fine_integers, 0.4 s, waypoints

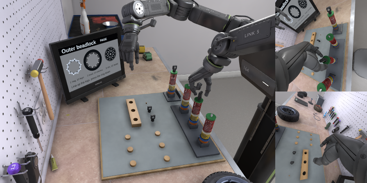R 595 -100 252, -16 9 -98, 49 87 0, 28, tips 13 11 104, 13 68 105, 5 36 62, -8 34 55, -18 33 50. L 372 37 191, -21 19 -96, -70 66 28, 16, tips 12 -19 105, 13 -59 106, 5 -36 61, -8 -34 53, -18 -33 49. Base. Camera 717 581 601, -16 -81 -57, -98 18 3
59502,-9984,25237,-7470,-28709,-642,2819,1264,1115,10434,1274,6753,10544,539,3636,6205,-820,3407,5526,-1768,3316,4993,37155,3686,19083,11846,-27551,-3984,1560,1230,-1939,10468,1261,-5926,10578,547,-3590,6124,-790,-3389,5289,-1777,-3290,4879,0,0,0

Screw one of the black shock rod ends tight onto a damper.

59493,-10008,25203,-7474,-28712,-641,2833,1197,1042,10429,1312,6746,10545,540,3637,6216,-821,3408,5527,-1749,3317,5006,37155,3686,19083,23497,-17007,-2427,1649,1242,-1922,10470,1249,-5891,10574,543,-3618,6136,-790,-3387,5470,-1776,-3293,4951,6,35,2
